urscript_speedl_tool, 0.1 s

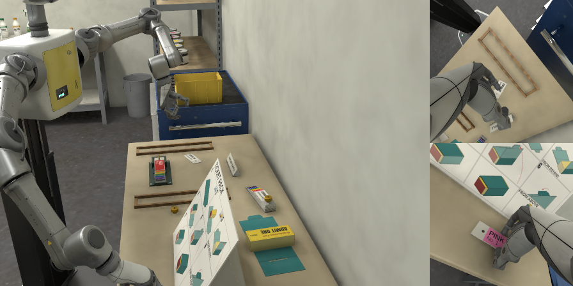R -210 848 904, 2 100 -2, 100 -2 8, 19, tips 16 26 122, 17 75 124, 7 48 76, -11 44 67. L -151 664 1860, 80 61 0, 60 -79 15, 28, tips 15 -20 122, 17 -81 124, 7 -47 80, -11 -43 71. Base. Camera 856, -1 40 92, 100 2 0

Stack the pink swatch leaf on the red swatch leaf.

speedl(in_tool([0.040, 0.007, -0.122, 0.00, 0.00, 0.00]), a=5) # right
rq_move(244) # right
set_thumb([-0.005, 0.012, -0.004]) # right
set_index([0.000, -0.009, -0.007]) # right
set_middle([0.000, 0.000, 0.000]) # right
set_ring([0.000, 0.006, -0.012]) # right
speedl(in_tool([0.000, 0.000, 0.000, 0.00, 0.00, 0.00]), a=5) # left
rq_move(187) # left
set_thumb([0.000, 0.000, 0.000]) # left
set_index([0.000, 0.000, 0.000]) # left
set_middle([0.000, 0.000, 0.000]) # left
set_ring([0.000, 0.000, 0.000]) # left
set_base([0.000, 0.000, 0.00])
